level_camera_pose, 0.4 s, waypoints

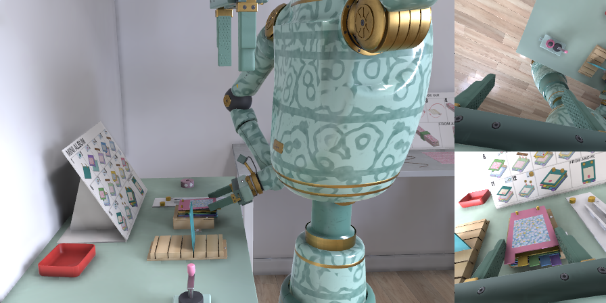R -49 475 1246, -93 38 -4, -4 0 100, 79. L 10 29 638, 0 100 0, -24 0 97, 110. Base. Camera 1321, 0 25 97, 100 1 0
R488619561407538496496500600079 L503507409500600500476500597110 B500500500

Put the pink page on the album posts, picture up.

R488619561408538496496500600074 L503507410500600500476500597110 B500501500
